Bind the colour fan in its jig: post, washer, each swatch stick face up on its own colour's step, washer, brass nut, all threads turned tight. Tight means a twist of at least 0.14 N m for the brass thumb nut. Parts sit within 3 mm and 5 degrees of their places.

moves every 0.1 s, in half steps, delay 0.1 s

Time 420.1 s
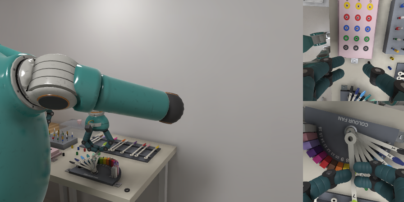C513 R451597464500600501401500517002t500489629i512508630m488508630e513543424 L391580479500600500543500590029t500524646i512478647m488478647e321501497

hold
R500500500
hold
R501502502499500498500
R499506503498500494500
R498508501500500493500
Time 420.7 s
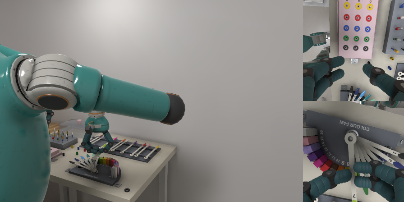C513 R451597463500600500401500516002t500489629i512508630m488508630e514544423 L391580479500600500543500590029t500524646i512478647m488478647e321501497

R499510498499500496500
R499516498
R500526500
R500532500
R500530500
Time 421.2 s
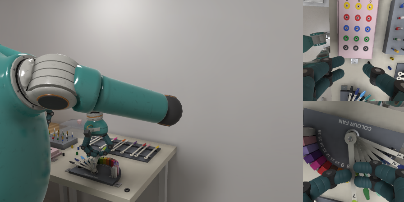C513 R450601463504600499401504516002t500489629i512508630m488508630e512546424 L391580479500600500543500590029t500524646i512478647m488478647e321501497

R500522500
Rt500505496m500499500
hold
hold
Rt500503498i500498499m500499500
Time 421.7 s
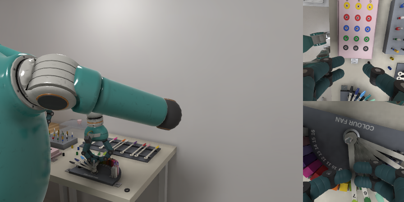C513 R450606463504600499401504516002t500489629i512508630m488508630e512548424 L391580479500600500543500590029t500524646i512478647m488478647e321501497

Rt500501500i500499500m500499500
Rt500499501i500501500m500501500
Rt500497500i500502500m500502500
Rt500496500i500504500m500504500
Rt500497500i500504500m500504500
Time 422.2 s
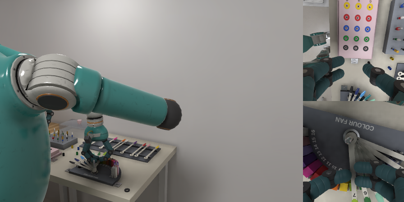C513 R450606463504600499401504516003t500489630i512509631m488509631e512548424 L391580479500600500543500590029t500524646i512478647m488478647e321501497

Rt500499500
hold
R500494500
R503476501500502500500
R513460508500506500500t500502500i500499500m500499500
